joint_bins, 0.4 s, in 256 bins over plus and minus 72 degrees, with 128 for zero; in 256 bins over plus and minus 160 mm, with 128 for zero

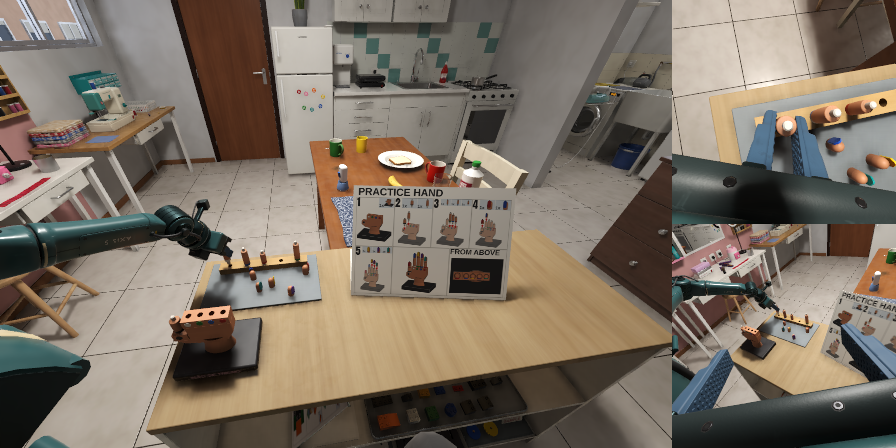R joints 54 68 2 138 -62 68 9, 299 -150 516, 42 84 -35, 90 -43 3, 110. L joints 71 74 -94 83 -105 38 21, 533 499 86, 51 4 -86, 6 -100 -1, 17. Torso joints 441. Base. Camera 113 27 584, 77 25 -59, 31 -95 0

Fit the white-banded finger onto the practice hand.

128 128 128 128 128 128 128 255 132 156 136 156 166 139 60 0 128 128 128 128
